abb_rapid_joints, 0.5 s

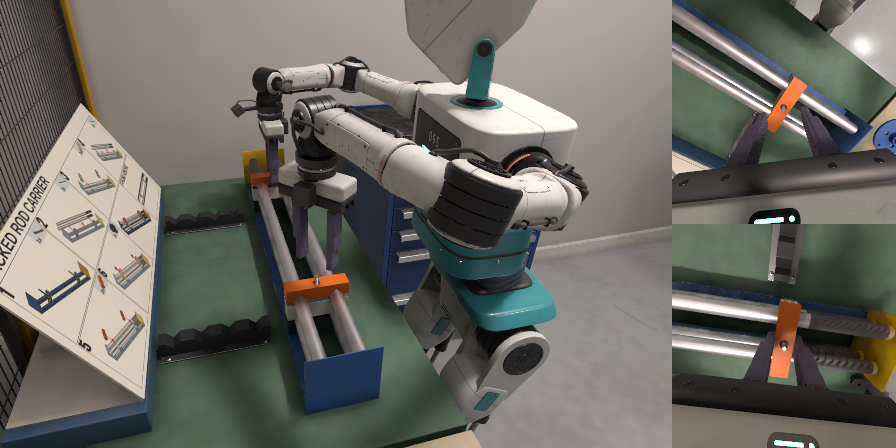R joints 99 68 -91 103 -85 96 32, 440 -365 121, 0 0 -100, 6 -100 0, 29. L joints 113 36 -96 107 110 -92 114, 413 134 187, 0 0 -100, -70 72 0, 54. Torso joints 353. Base. Camera 544 814 670, -20 -83 -51, -97 23 2
T_ROB_R: MoveAbsJ [98.7,67.8,-91.5,102.7,-85.4,95.5,31.7], vmax, fine, tool0;
T_ROB_R: g_MoveTo 29.5;
T_ROB_L: MoveAbsJ [113.3,36.4,-96.5,106.7,110.0,-91.6,113.7], vmax, fine, tool0;
T_ROB_L: g_MoveTo 54.5;
Set_torso [353.4];
Set_base [0.0,0.0,0.0];

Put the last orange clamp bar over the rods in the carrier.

T_ROB_R: MoveAbsJ [98.6,67.8,-91.6,102.7,-85.5,95.4,31.8], vmax, fine, tool0;
T_ROB_R: g_MoveTo 48.5;
